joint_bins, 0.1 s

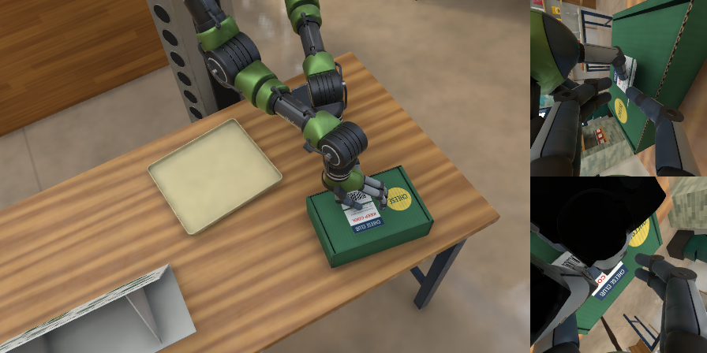R joints 12 28 67 -3 -99 -35, 688 -309 113, 53 22 -82, 75 33 57, 45, tips 0 -32 145, 12 30 146, -12 30 146. L joints -45 34 49 -4 -58 11, 626 -285 124, 73 -52 -44, -36 25 -90, 19, tips 0 18 146, 12 -17 147, -12 -17 147. Torso joints 698. Base. Camera 895 -846 1141, -38 38 -84, 81 58 -10

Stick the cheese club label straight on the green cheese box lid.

128 128 128 128 128 128 96 128 128 128 128 128 128 128 128 128 129 126 132 128 126 127 37 128 128 128 128 128 128 128 128 128 128 128 128 128
